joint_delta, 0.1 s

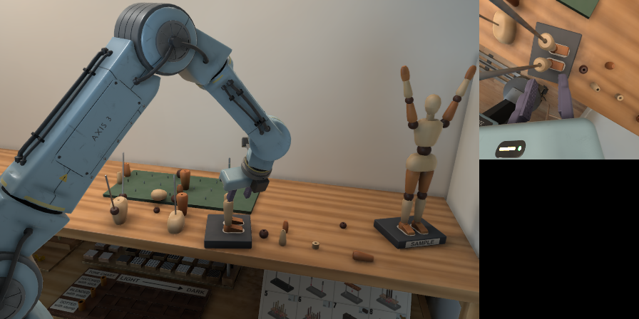R joints 37 36 2 99 27 52 61, 561 -243 134, 37 32 -87, 66 -75 0, 35. Torso joints 468. Camera -297 -430 541, 91 22 -34, 24 -97 2

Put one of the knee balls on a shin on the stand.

R533571532385389635382500
